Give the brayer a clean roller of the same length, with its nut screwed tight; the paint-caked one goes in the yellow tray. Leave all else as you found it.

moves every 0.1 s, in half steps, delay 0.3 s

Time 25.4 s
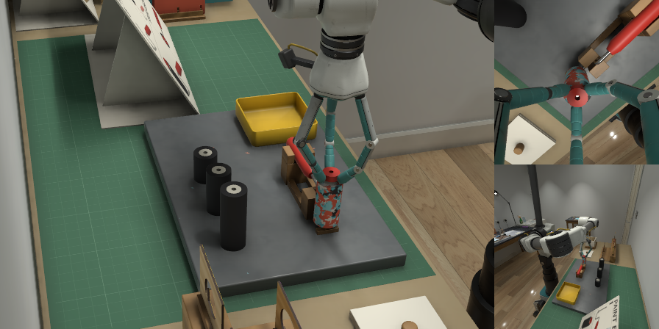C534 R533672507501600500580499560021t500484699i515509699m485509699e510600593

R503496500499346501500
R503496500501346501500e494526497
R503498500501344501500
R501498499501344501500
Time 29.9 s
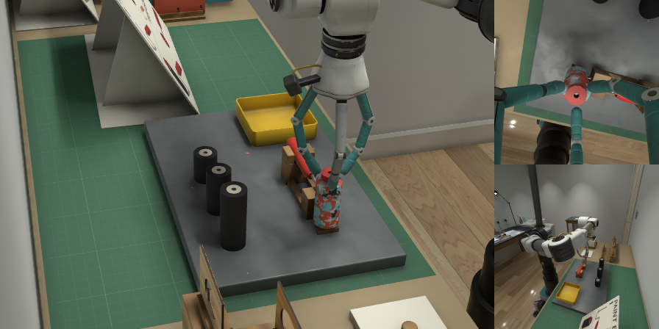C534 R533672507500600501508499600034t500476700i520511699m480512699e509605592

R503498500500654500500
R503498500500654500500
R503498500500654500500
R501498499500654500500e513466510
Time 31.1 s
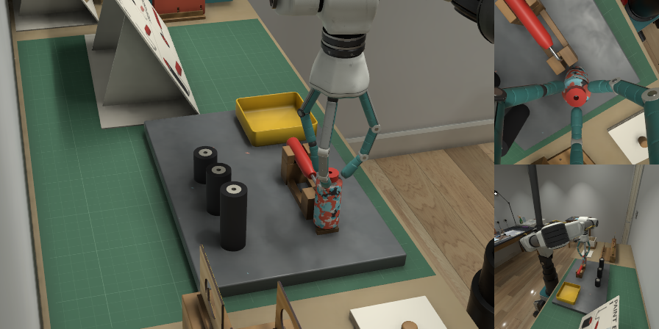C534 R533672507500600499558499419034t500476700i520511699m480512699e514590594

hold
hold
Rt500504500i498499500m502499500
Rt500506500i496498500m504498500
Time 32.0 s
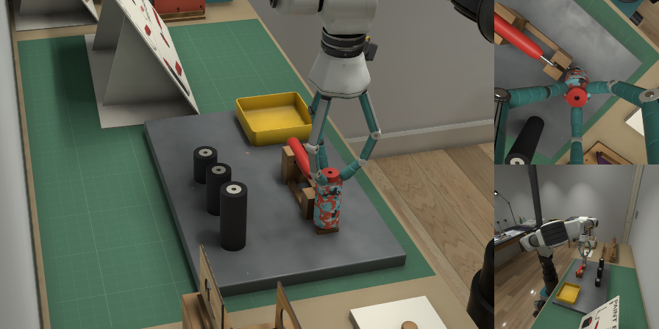C534 R533672507500600499541499409026t500482700i517510699m483510699e515588594

Rt500510496i488493495m511493495
R504498498500492500500t500512495i485492494m514492494
R504498498500454500500e496510507
R504498498500410500500i487492495m513492495
R501498499500374500500t500510497i487491495m514492495
R501498499500356500500
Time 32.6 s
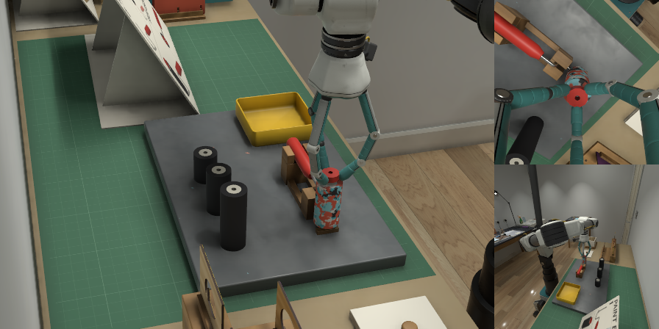C534 R533672507500600499543499410021t500485699i515509699m484509699e515588594

R501496499500350500500
R503496497501346501500e487532499
R501496499501346501500
R503498497500344503500
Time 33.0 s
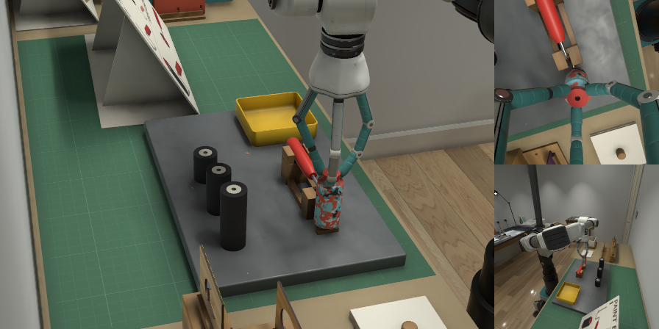C534 R533672507501600499588499453021t500485699i514510699m484509699e513592594

R504498498500344500500i488490495m515494495
R501498499500344500500
R503496500500346500500
R503496500500346500500e493528499
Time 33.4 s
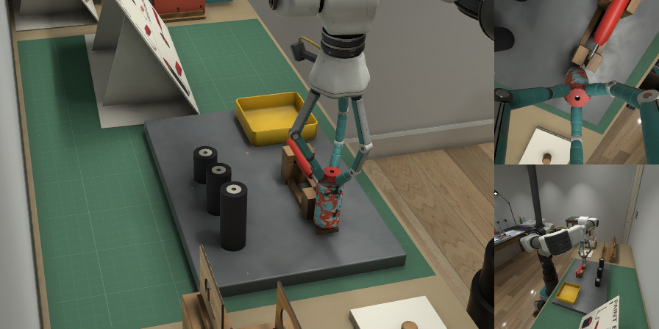C534 R533672507501600500595499532021t500485699i514510699m484509699e511597593

R503498500500346500500
R503498500500344500500
R503498500500344500500
R503498500500344500500e494528500
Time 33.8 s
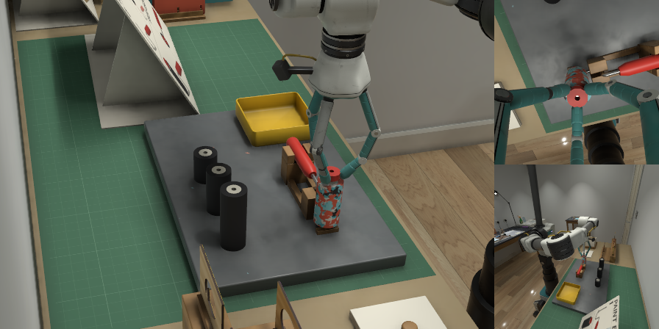C534 R533672507501600500541499591021t500485699i515509699m485510699e510603592

R503498500500344500500
R501498499499346501500
R503498500500346500500
R503498500500346500500i486493495m513493496e496524502
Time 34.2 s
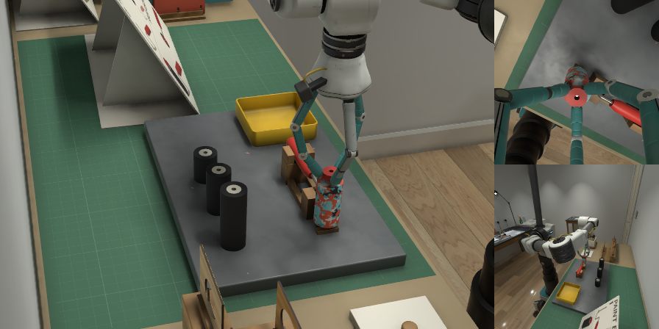C534 R533672507500600501461500592021t500484699i515508699m485509699e509607592

R503498500500344500500
R501498499500344500500
R503498500500344500500
R503498500500344500500e497522503
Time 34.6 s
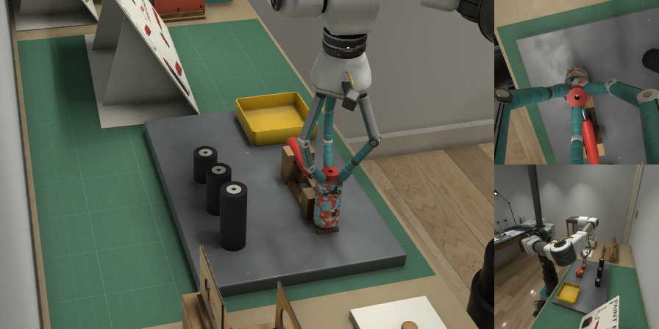C534 R533672507500600500406500534021t500484699i515509699m485509699e508611591

R503498500499344501500
R501498499499344501500
R501498499500346500500
R501496499501352501500i487490495m514493495
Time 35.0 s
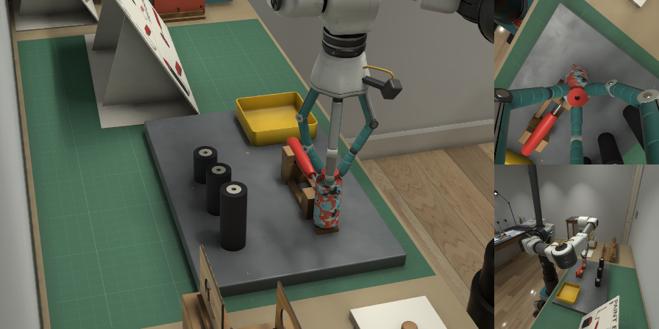C534 R533672507500600500411500454021t500484699i515509699m485509699e507614591

R503496497501390501500
hold
Re500498506
R504498498500490500500
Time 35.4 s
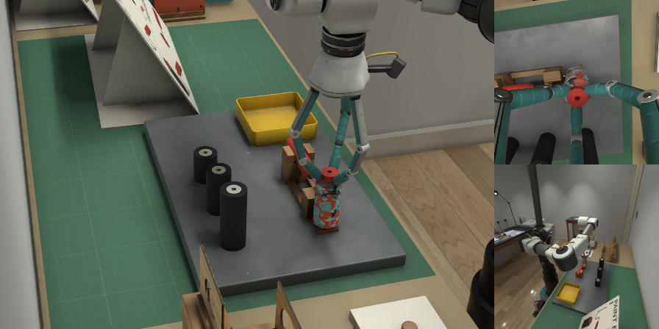C534 R533672507500600499471499404021t500484699i515509699m484509699e507618590

hold
hold
hold
R501496499500502500500t500508498i490493496m511495496
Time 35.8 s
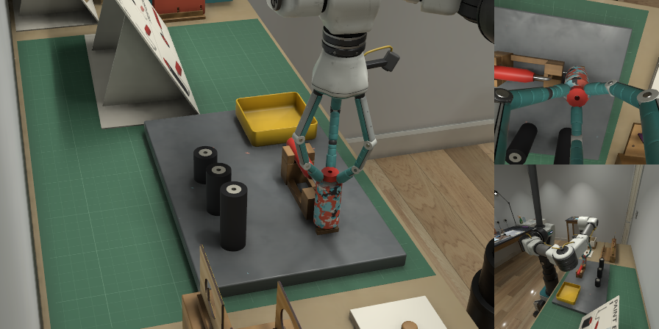C534 R533672507500600499490499400021t500484699i515509699m484509699e507618590

R501496499500512500500t500503499i497498499m504498499
R501496499500550500500t500499500i501500500m499500500
R503498497500592500500t500499500i501501500m499501500
R504498498500626500500t500498500i501501500m498501500
R504498498500644500500t500498500i501502500m498501500e503482508
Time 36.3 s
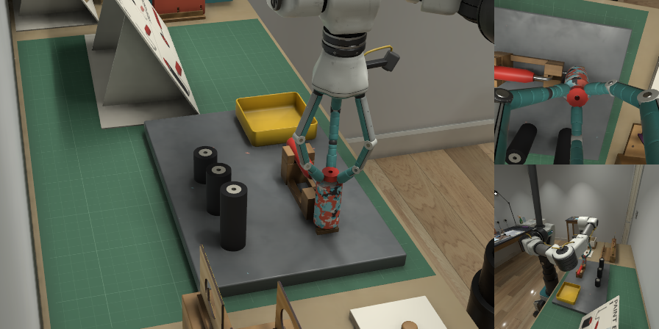C534 R533672507500600499489499401022t500484699i515509699m484509699e507618590

R504498498500652500500t500496500i503502500m496501500
R501498499500654500500t500496500m498501500
R501498499500654500500t500497500
R501500499500654500500t500498500e504478507
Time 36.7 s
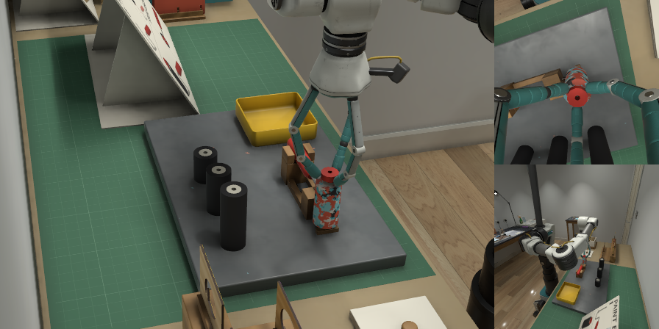C534 R533672507500600499439499421027t500481699i517510699m482511699e507616590

R501500499500654500500
R503498497500654500500
R504498498500656500500
R504498498500656500500e505478510
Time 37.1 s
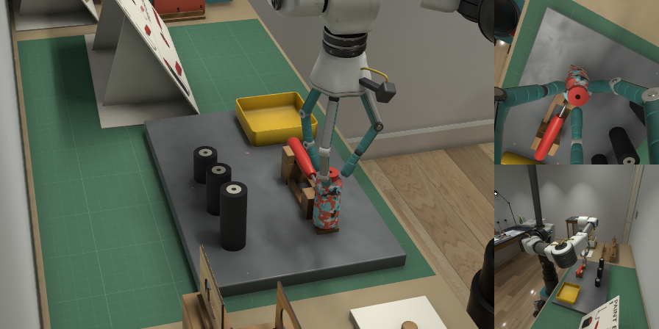C534 R533672507500600500400500490033t500477699i520512700m480512699e508613591

R501498499500656500500
R503498497500654500500
R501498499500654500500
R503498497500654500500e507472510
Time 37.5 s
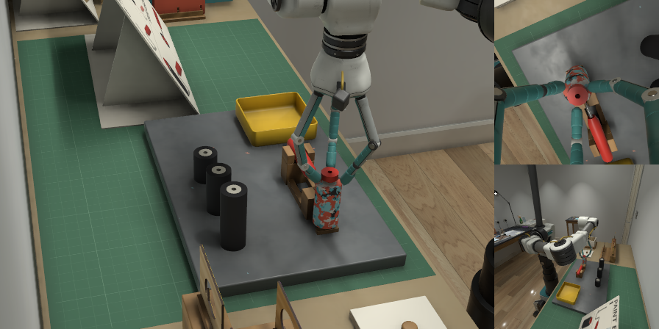C534 R533672507500600500425500567034t500477699i520512700m480512699e508609591

R503498497500654500500
R503498500501654501500
R504498498500654500500
R503498500500656500500
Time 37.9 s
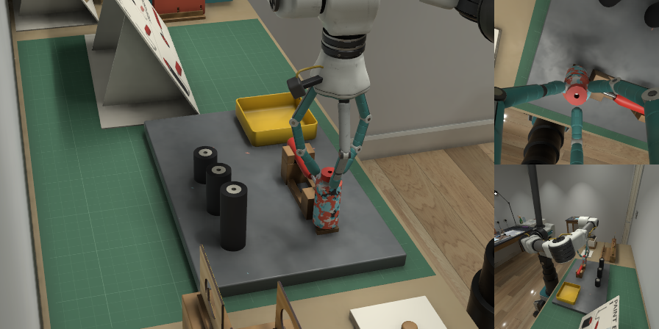C534 R533672507501600500498500600034t500477699i520512700m480512699e509606592

R501498499500656500500
R501498499500654500500
R501498499500654500500e513462510
R503498497500654500500
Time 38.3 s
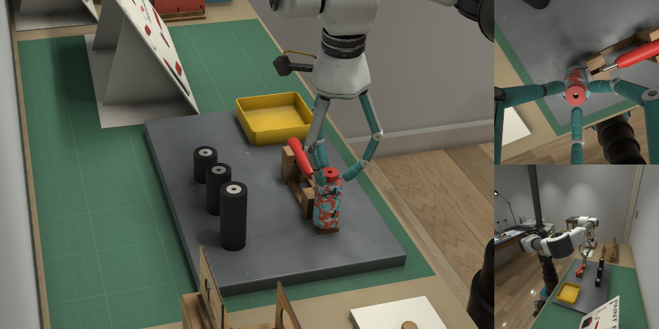C534 R533672507501600500571499570034t500477699i520512700m480512699e510601592

R504498498500654500500
R504500498500654500500
R503500500500654500500
R501498499500648500500e516464504
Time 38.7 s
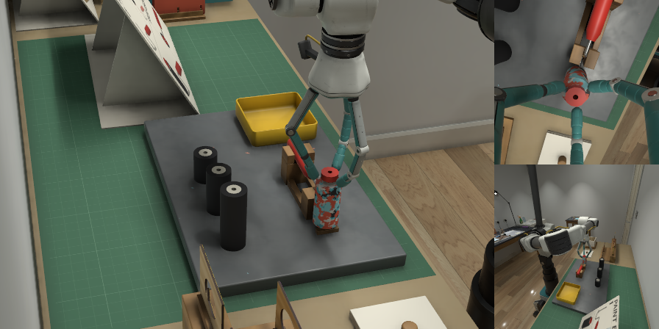C534 R533672507501600500600499496034t500477699i520512700m480512699e512596593

R503498497500610500500
R503498497500566500500
hold
R503498500
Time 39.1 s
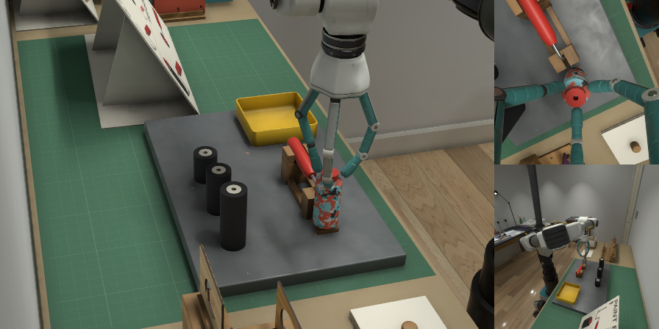C534 R533672507500600499565499424034t500477699i520512700m480512699e514591593

hold
hold
Rt500503500i498499500m502498500
Rt500505500i496498500m504497500
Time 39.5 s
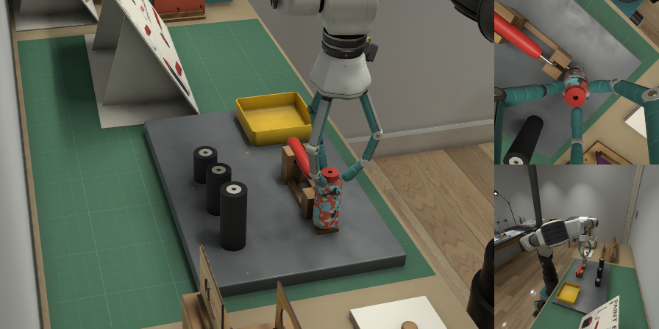C534 R533672507500600499541499409034t500477699i520512700m480512699e515588593

Rt500505500
Rt500505500i496497500m504498500
Rt500501500i496497500m504498500
Rt500504498i495497498m505497498
Rt500508497i491495496m510494496
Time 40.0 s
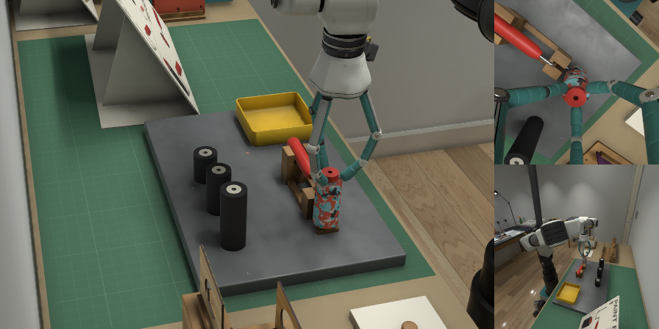C534 R533672507500600499541499409026t500481700i517510699m483510700e515588593

hold
R501498499500492500500
R504498498500454500500
R503498497500410500500
R501498499500374500500m509495497
R501496499500356500500
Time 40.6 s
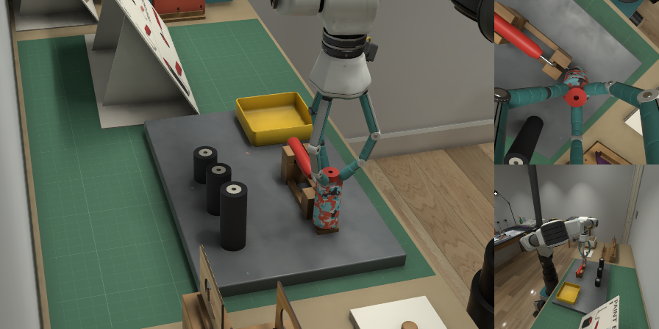C534 R533672507500600499543499410022t500483699i514508699m485509699e515588593

R503498500501348501500e486538503
R504498498501346501500
R503496497501344501500t500508498i491493497m512494496
R503496497500344500500t500509497i490492496m513493495e492532500
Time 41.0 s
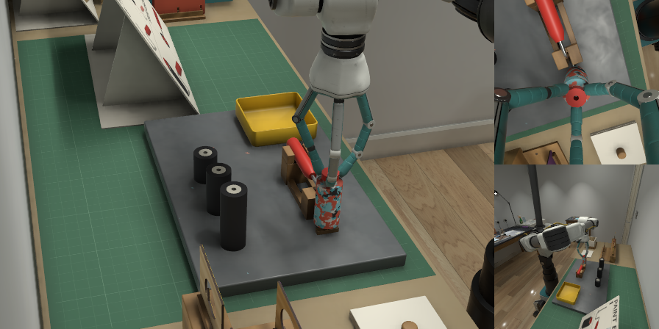C534 R533672507501600499588499452022t500483699i514509699m484509699e513593593

R503496497500344500500t500510497i489492496m514493495
R501498499500346500500
R501498499500346500500m513492495
R501498499500346500500
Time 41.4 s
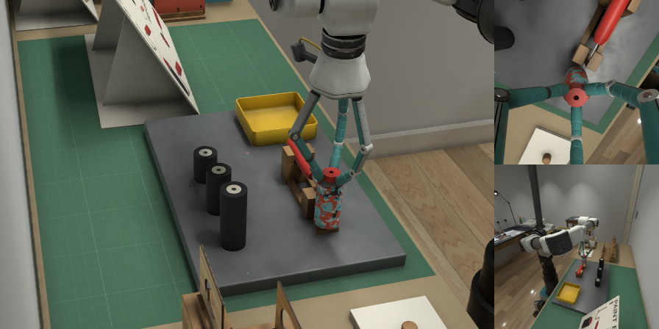C534 R533672507501600500595499532022t500483699i514508699m485509699e511598593

R503498500500344500500e493528504
R504498498499344501500
R504496498500344500500
R504498498500344500500
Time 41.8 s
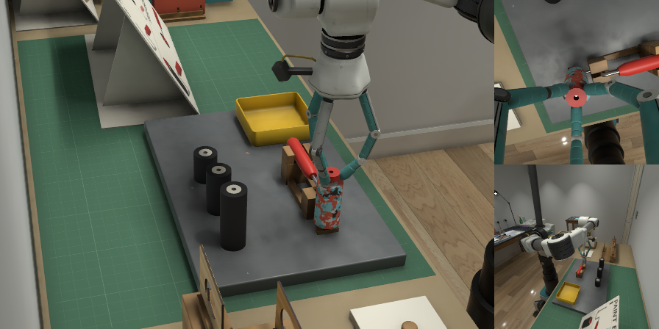C534 R533672507501600500541499591021t500483699i514508699m485509699e510603592

R501498499501344501500
R501498499500344500500
R503496500500344500500e497520500
R504496498500346500500t500508498i490493497m512494496
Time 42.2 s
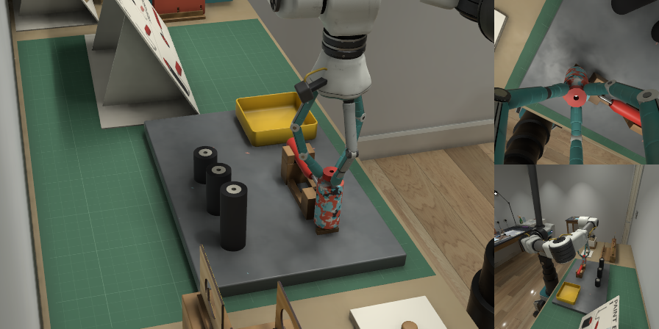C534 R533672507500600501461500592021t500483699i514508699m485508699e509607591

R503496500500346500500t500510497i489492496m513493495
R504496498500346500500
R501498499500344500500
R503498497500344500500
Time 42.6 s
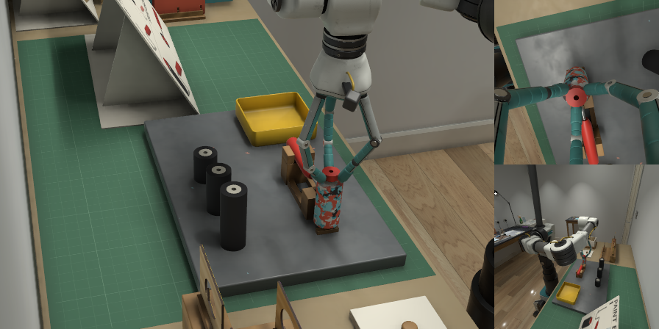C534 R533672507500600500406500534022t500483699i514508699m485509699e508610591

R501498499500344500500e497520506
R504498498500344500500
R503496500500344500500
R503498500500352500500
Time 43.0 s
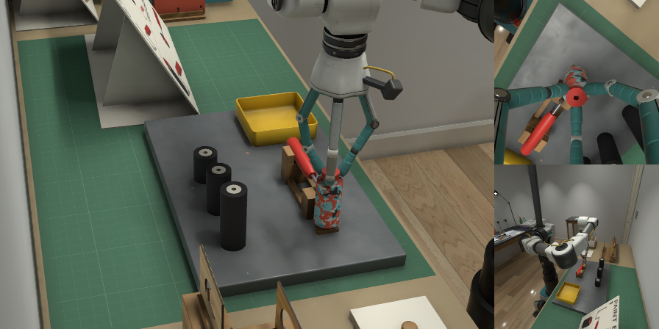C534 R533672507500600500411500454021t500483699i514508699m485509699e507614590

R501498499500390500500
hold
hold
Rt500508498i490495496m509493497
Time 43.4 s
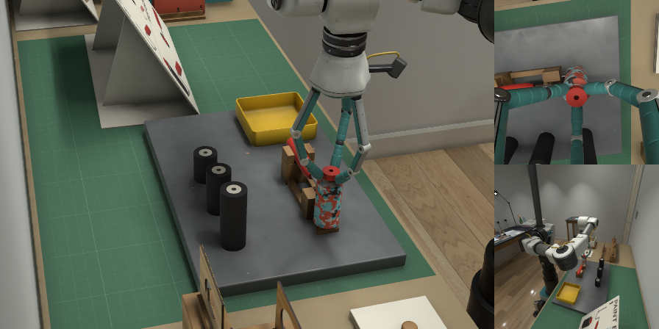C534 R533672507500600499472499404021t500483699i515508699m485509699e507617590

Rt500506498i492496497m507494497
hold
Rt500505499i494497498m506495498
Rt500502500i498499500m502499500
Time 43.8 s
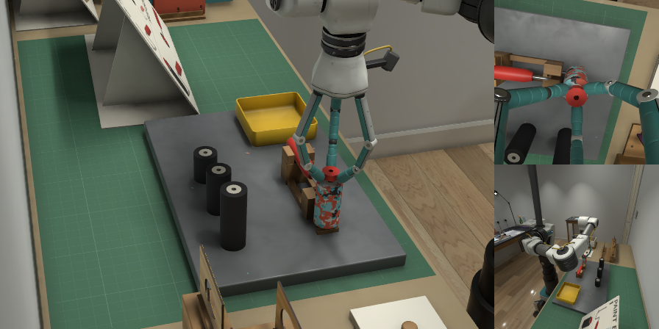C534 R533672507500600499490499400022t500483699i515508699m485509699e507619590

R504498498501510501500t500499500i501500500m500501500
R504498498501544501500m500501500
R504498498500576500500t500498500i502501500m499501500
R503498500500572500500t500498500i502501500m498501500
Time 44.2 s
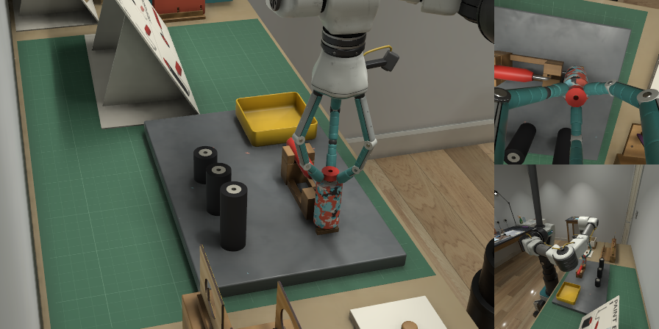C534 R533672507500600499490499400023t500482699i515509699m484509699e507619590

R503498500500548500500t500497500i503501500m497501500
Ri503502500
Rt500498500m498501500
hold
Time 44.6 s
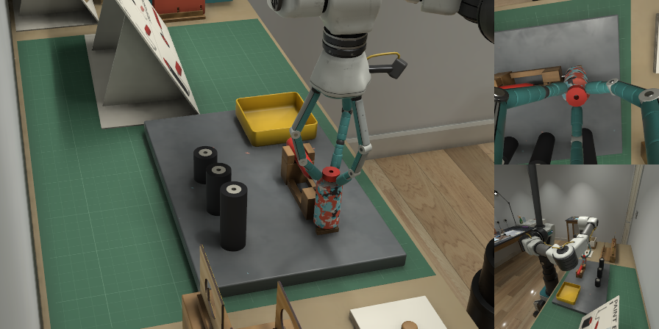C534 R533672507500600500460500408028t500479699i517509699m482510699e507618590

hold
Rt500502500i498499500m502499500
Rt500504500i496498500m504498500
Ri496498500
Rt500504500i496498500m504498500
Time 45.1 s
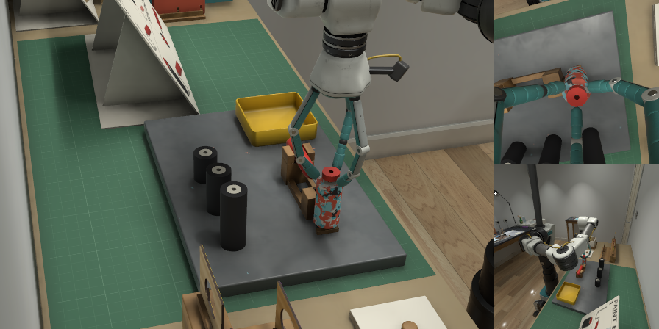C534 R533672507500600500454500411033t500477699i520511699m480511699e507618590

Rt500504500i496498500m504498500
Rt500500501i499500500m501500500
Rt500503499i495497498m505497498
Rt500507497i490494496m510494496
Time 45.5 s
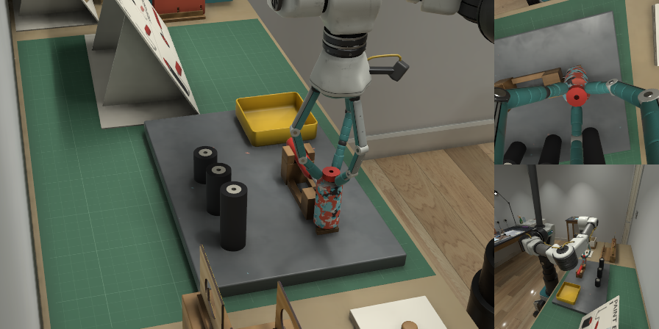C534 R533672507500600500455500411025t500481699i516509700m484509700e507618590

R501500499500496500500t500511496i486492495m514492495
R501498499500474500500e502498504
R501498499500448500500t500509497
R501498499499426501500i487492495
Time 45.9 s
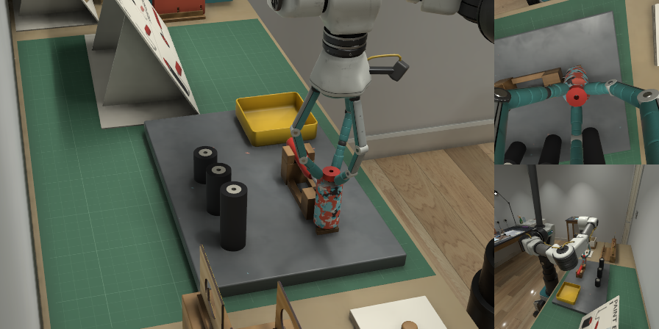C534 R533672507500600500455500411022t500483699i515509699m485509699e507618590

R504498498499420501500
R504494498500438500500
R504490498
R503484497
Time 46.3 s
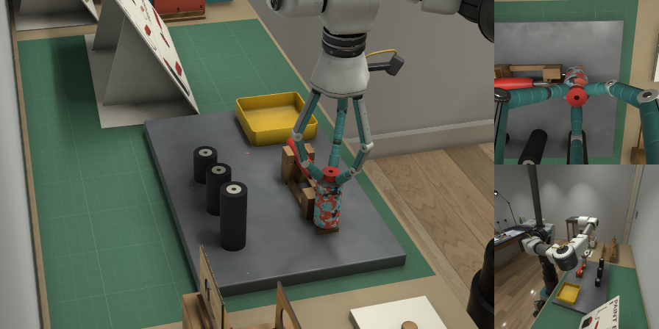C534 R533672507500600499479499402021t500483698i515509699m485509699e507618590

R501478499
R501476499
R503478500
hold
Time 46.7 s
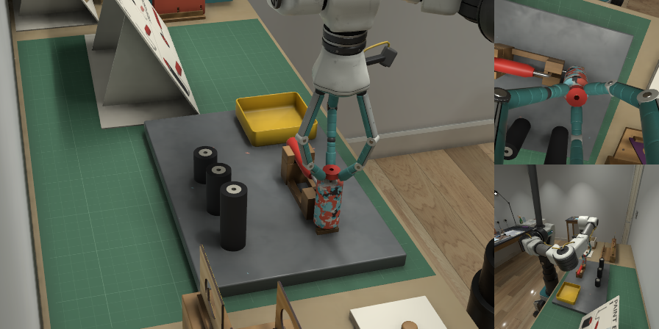C534 R533671507500600499500499400021t500483698i515509699m485509699e507618589

hold
hold
hold
R494496483500510500500
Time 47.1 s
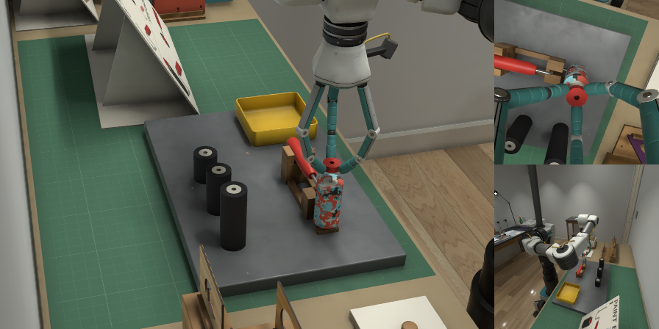C534 R533668507500600499501499400021t500483698i515509699m485509699e507617589

R486496468500522500500
R476496450501534501500
R472496440501542501500
R470500436500548503500
R472504440499550501500
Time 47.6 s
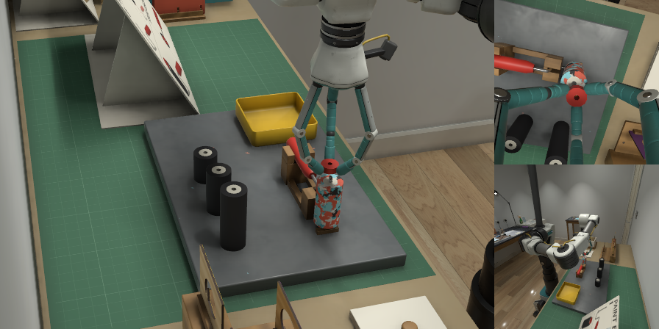C534 R532668505501600499494500400021t500483698i515509699m485509699e507616588

R476514447499550501500
R479522455500550500500
R484534465500550500500
R488544472500550500500e500512486
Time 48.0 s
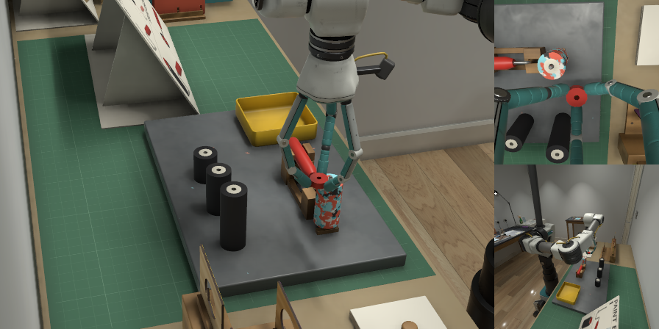C534 R527668495500600500470500405021t500483698i515509699m485509699e507615580

R492556482499550501500e498520496
R497564489499550501500m514493495
R500570494499550501500
R501574499500550500500
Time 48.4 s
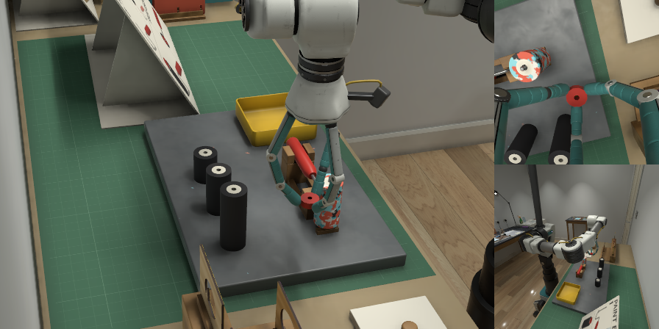C534 R524673490500600500446501416021t500483698i515509699m485509699e507616575

R501576499500550500500
R504576498500546500500
R503566497499536501500
R504554498
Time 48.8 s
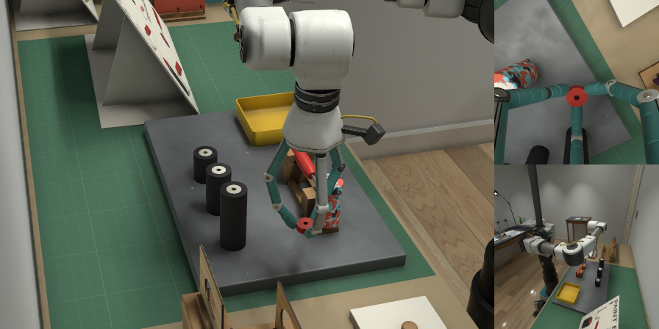C534 R523684489500600500425500433021t500483698i515508699m485509699e506621575

R503532500
R503516500500504500500
hold
hold
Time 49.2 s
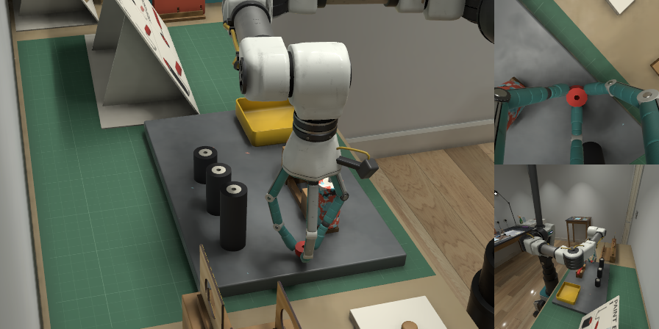C534 R523695489500600500414500448021t500483698i515508699m485509699e506626576

hold
hold
Rt500506498i490494496m510494496
Rt500502500i497498499m504498499
Rt500499500i501500500m499500500
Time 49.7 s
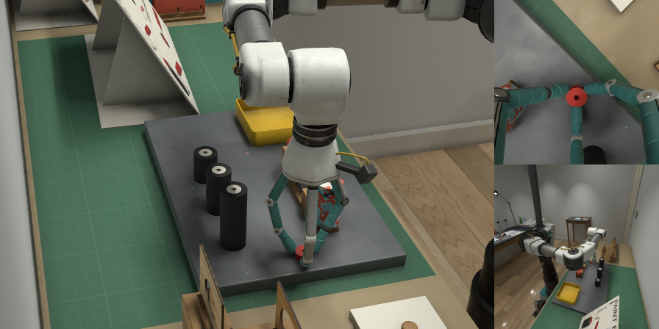C534 R523696489500600500414500449021t500483698i515508699m485509699e506628576

R501496499t500499500i501501500m499501500
R503482500t500498500i501501500m498501500
R503462500499500504500t500498500i502501500m498501500
R506428500493500507500t500495500i505503500m495503500
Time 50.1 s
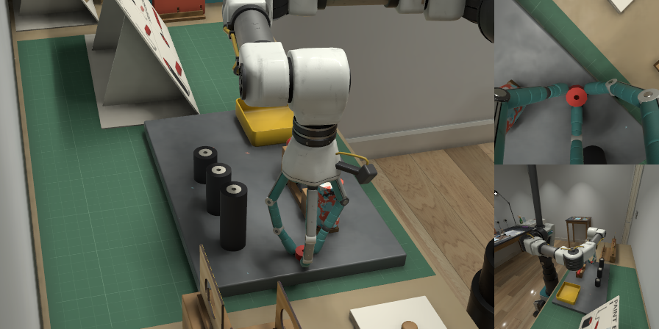C534 R523696489500600500414500449024t500481699i516509699m484509699e506628576

R507398501488500513500t500489500i510506500m490506500
R510378507482500519500t500484500i513508500m487508500
R515372519479500522500t500488500i510506500m490506500
R529386544477500522500
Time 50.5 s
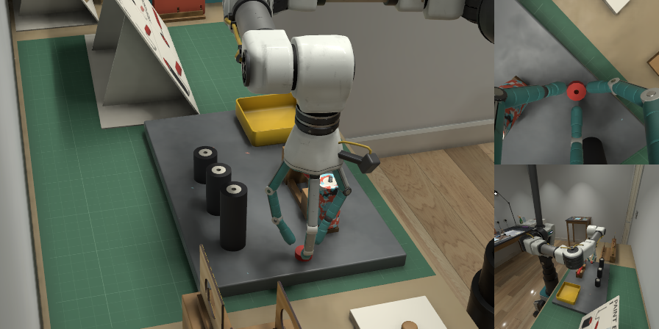C534 R523690489498600498414497449033t500477699i520511699m480512699e506625576

R541410570475500523500
R553446589477500522500
R555478596481500520500
R547512578483500517500
